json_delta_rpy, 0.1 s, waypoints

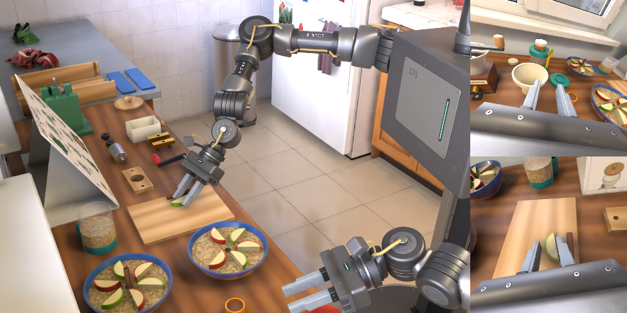R 684 -176 30, 67 32 -67, 43 -90 0, 31. L 569 332 143, 94 -8 -34, -9 -100 0, 31. Camera 822 928 816, -21 -83 -51, -97 25 -1

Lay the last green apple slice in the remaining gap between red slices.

{"right": {"position": {"x": 0.1, "y": -0.1, "z": 0.1}, "rotation": {"roll": -0.2, "pitch": 0.0, "yaw": -0.3}, "grip": 0.16}, "left": {"position": {"x": -0.3, "y": -0.1, "z": 0.1}, "rotation": {"roll": 0.1, "pitch": 0.0, "yaw": 0.2}}}
